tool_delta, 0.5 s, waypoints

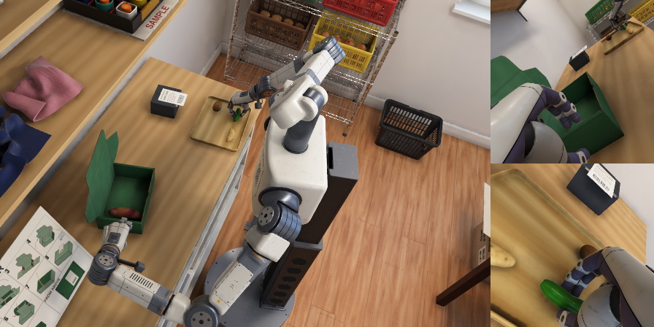R 190 1488 1414, 0 100 1, -98 0 19, 20, tips 15 27 124, 24 62 125, 7 62 125, -10 40 61, -21 40 55. L -195 1385 705, 3 90 43, -7 44 -90, 34, tips 15 -22 124, 23 -71 125, 6 -72 126, -10 -40 66, -21 -39 59. Base. Camera 2366, 12 79 60, 99 -15 0

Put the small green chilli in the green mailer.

R546522406514476468485t502514497i499493498m500493497r500501497l500501497 L500500500500500500499t500500500i500500500m500501499r500500500l500500501 B500500500
